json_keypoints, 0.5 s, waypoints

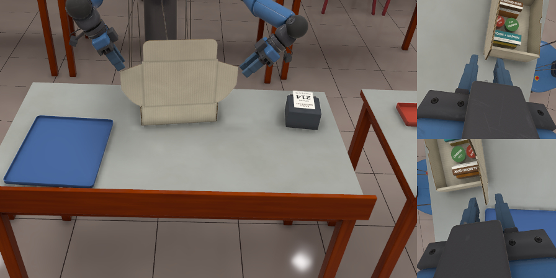R 702 -123 266, -4 47 -88, 100 9 1, 30. L 663 302 220, 7 -71 -70, -100 -9 -1, 29. Base. Camera 2048 33 1045, -77 9 -63, 7 100 5
{"right": {"points": [706.2, -179.8, 371.5, 676.7, -125.8, 265.5, 726.4, -121.1, 265.8]}, "left": {"points": [654.2, 387.1, 304.7, 638.0, 300.0, 220.0, 687.3, 304.6, 220.3]}, "base": [0.0, 0.0, 0.000]}

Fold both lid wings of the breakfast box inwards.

{"right": {"points": [699.7, -153.1, 318.5, 670.1, -99.1, 212.5, 719.8, -94.4, 212.8]}, "left": {"points": [655.6, 343.9, 262.4, 638.4, 257.1, 177.6, 687.7, 261.5, 177.7]}, "base": [0.1, -0.1, 0.000]}
